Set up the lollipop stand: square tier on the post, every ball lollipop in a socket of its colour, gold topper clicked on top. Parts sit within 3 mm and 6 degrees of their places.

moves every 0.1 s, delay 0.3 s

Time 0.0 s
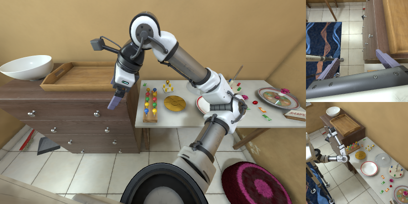C544 R464558318443582501484488598110e567566308 E513545

hold
E491501
E468505
E434510
E399516
E371520
E355523
E354523
E368520
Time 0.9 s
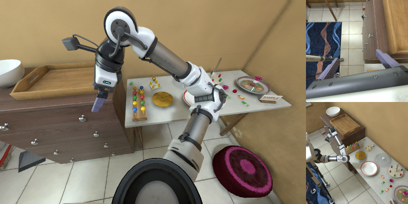C546 R446557310444582489465488593110e550565321 E502547

E397516
E434510
hold
hold
hold
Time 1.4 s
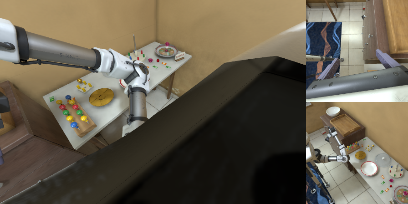C552 R406555259464582456414488549110e479563333 E462553

hold
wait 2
E501500
E513498
E537495
E569491
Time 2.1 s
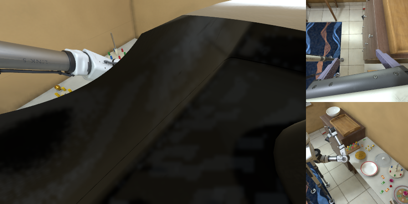C553 R404555248469582452409488539110e467562330 E455554

E602487
E631484
E652481
E663480
E663479
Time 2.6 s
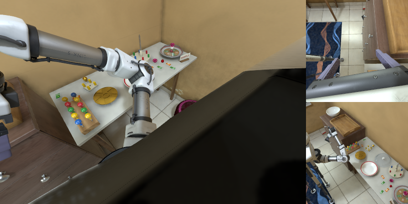C551 R412555273457582463423488562110e496563334 E471552

E652481
E631483
E602487
E566491
hold
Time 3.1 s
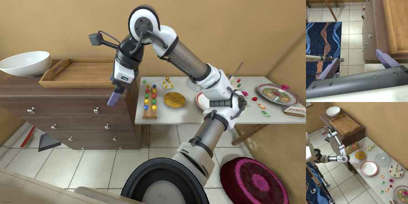C545 R476558323444582508497488599110e577565299 E521546

hold
hold
hold
hold
hold
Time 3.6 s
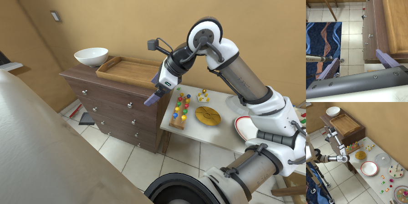C543 R498558325447582521520488597110e591566279 E534544

hold
B503497498
B511490493
B521481486
B531472479
B538465473
B543461470
B545459469
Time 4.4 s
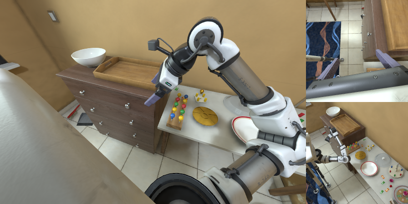C543 R499558325448582521520488597110e592566279 E534544

B545460470
B541463472
B535468476
B526475482
B517485488
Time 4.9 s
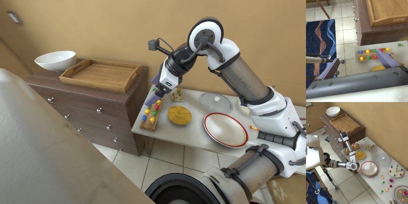C543 R499558325447582521520488597110e591566279 E534544

B507494495
hold
B500500500
B501499499
B503497498
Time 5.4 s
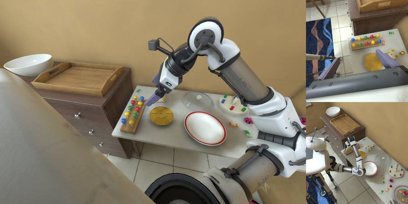C543 R499558325447582521520488597110e591566279 E534544

B504497498
B505496497
B505496496
B505495496
B506495496
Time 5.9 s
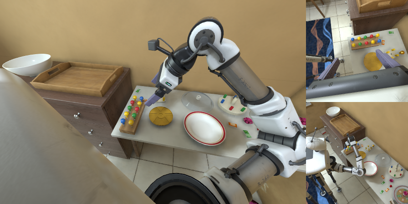C543 R499558325447582521520488597110e592566279 E534544

B507494496
B507494495
B507493495
B508493495
B508493495
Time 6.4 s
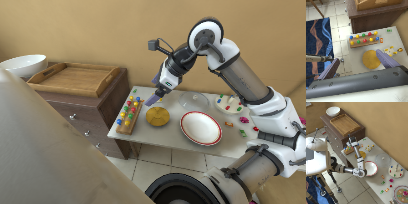C543 R499558325447582521520488597110e592566279 E534544

B509493494
B509492494
B509492494
B508492494
B508493494
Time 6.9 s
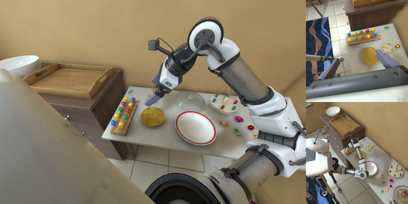C543 R499558325447582521520488597110e592566279 E534544

B509493494
B509493494
B509492494
B508492495
B507493495
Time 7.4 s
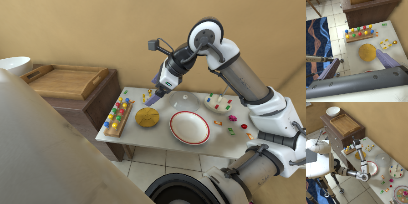C543 R499558325447582521520488597110e592566279 E534544

B507494495
B507494495
B507494496
B506495496
B505496497
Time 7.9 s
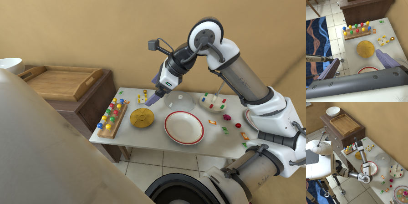C543 R499558325447582521520488597110e592566279 E534544

B504496497
B504496498
B503497498
B503498498
hold
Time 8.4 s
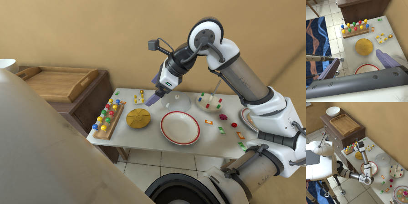C543 R499558325447582521520488597110e592566279 E534544

hold
hold
hold
hold
hold
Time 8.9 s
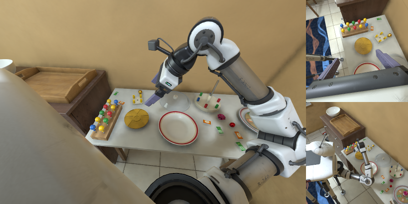C543 R499558325447582521520488597110e591566279 E534544

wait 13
B503501495
B511505481
B521509463
B529511451
B530511451
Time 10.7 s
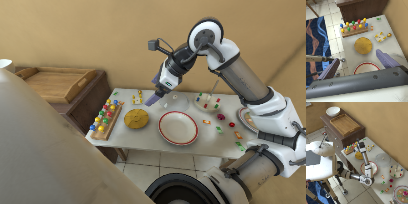C543 R499558325447582521520488597110e591566279 E534544

B523509461
B512505480
hold
hold
hold
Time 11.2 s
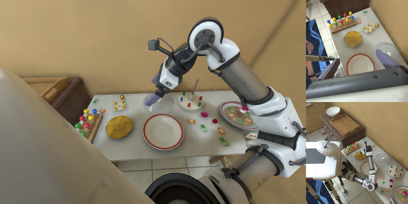C543 R499558325447582521520488597110e591566278 E534544

hold
hold
R493507505500504501500
R485515511500508501500
R476525518500513502500
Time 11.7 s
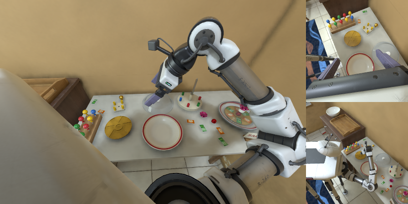C543 R499558325447582521520488597110e592566279 E534544

R470531523500516502500
R467535525500519503500
R466537526500520503500
R465537527500520504500
R465537527500520504500e480489528
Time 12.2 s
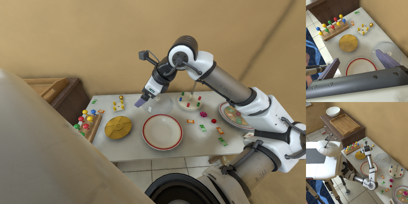C543 R488569333450581530539489592110e590565281 E534544

R465537527500520503500
R465537526500520503500
R465537527501520503500
R465537527501520503500
R465537527500520503500
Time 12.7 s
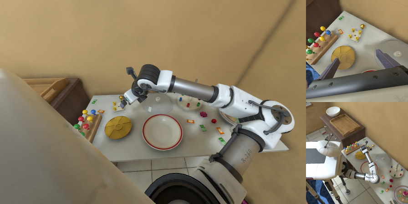C543 R471588347459579545568493573110e582558293 E534544

R466536527500520503500
R467536525500520503500
R469533523501518503500
R475526519501514503500
R483519513500510502500
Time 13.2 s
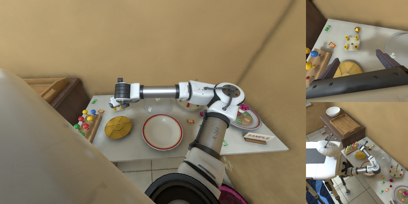C543 R454606360473578557589497546110e562557313 E534544

R492510507500506501500
hold
hold
hold
hold
